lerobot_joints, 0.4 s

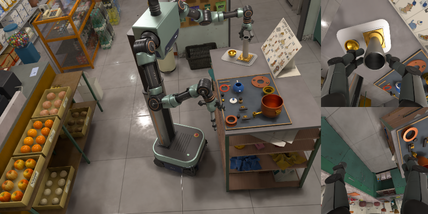R joints 14 28 110 29 -104 -81, 521 -350 1143, 29 0 -96, 0 100 0, 126, tips 0 -75 146, 12 74 147, -12 74 147. L joints 24 45 62 40 -93 133, 485 588 1059, 0 0 -100, 88 -47 0, 47, tips 0 33 145, 12 -31 147, -12 -31 147. Torso joints 945. Base. Camera 809 -1277 2268, -41 58 -70, 89 40 -19
{"right_j1.pos": 14.1, "right_j2.pos": 27.7, "right_j3.pos": 109.6, "right_j4.pos": 28.7, "right_j5.pos": -104.2, "right_j6.pos": -80.7, "right_grip.pos": 100, "right_thumb_x.pos": 0.0, "right_thumb_y.pos": -74.9, "right_thumb_z.pos": 145.6, "right_index_x.pos": 11.5, "right_index_y.pos": 73.7, "right_index_z.pos": 146.7, "right_middle_x.pos": -11.5, "right_middle_y.pos": 73.7, "right_middle_z.pos": 146.7, "left_j1.pos": 24.1, "left_j2.pos": 45.0, "left_j3.pos": 61.9, "left_j4.pos": 40.4, "left_j5.pos": -93.1, "left_j6.pos": 132.5, "left_grip.pos": 37, "left_thumb_x.pos": 0.0, "left_thumb_y.pos": 32.8, "left_thumb_z.pos": 145.5, "left_index_x.pos": 11.5, "left_index_y.pos": -31.2, "left_index_z.pos": 146.7, "left_middle_x.pos": -11.5, "left_middle_y.pos": -31.0, "left_middle_z.pos": 146.7, "t1.pos": 945.0, "forward.pos": 0.0, "left.pos": 0.0, "turn_left.pos": 0.0}

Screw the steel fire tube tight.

{"right_j1.pos": 14.1, "right_j2.pos": 27.6, "right_j3.pos": 109.6, "right_j4.pos": 28.6, "right_j5.pos": -104.2, "right_j6.pos": -80.7, "right_grip.pos": 100, "right_thumb_x.pos": 0.0, "right_thumb_y.pos": -74.9, "right_thumb_z.pos": 145.6, "right_index_x.pos": 11.5, "right_index_y.pos": 73.6, "right_index_z.pos": 146.8, "right_middle_x.pos": -11.5, "right_middle_y.pos": 73.6, "right_middle_z.pos": 146.8, "left_j1.pos": 24.1, "left_j2.pos": 45.1, "left_j3.pos": 61.7, "left_j4.pos": 40.9, "left_j5.pos": -92.9, "left_j6.pos": 111.4, "left_grip.pos": 33, "left_thumb_x.pos": 0.0, "left_thumb_y.pos": 33.1, "left_thumb_z.pos": 145.5, "left_index_x.pos": 11.5, "left_index_y.pos": -23.9, "left_index_z.pos": 146.7, "left_middle_x.pos": -11.5, "left_middle_y.pos": -27.7, "left_middle_z.pos": 146.7, "t1.pos": 945.0, "forward.pos": -0.1, "left.pos": 0.1, "turn_left.pos": 0.0}
